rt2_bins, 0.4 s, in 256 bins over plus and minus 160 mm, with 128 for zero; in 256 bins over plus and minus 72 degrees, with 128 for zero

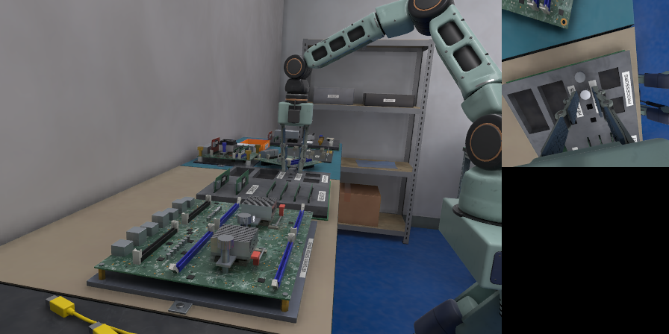R 467 -293 33, 0 0 -100, -100 -1 0, 34. Base. Camera 354 792 252, 21 -96 -21, -97 -22 3

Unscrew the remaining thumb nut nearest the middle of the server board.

0 128 131 163 128 128 124 193 128 128 128
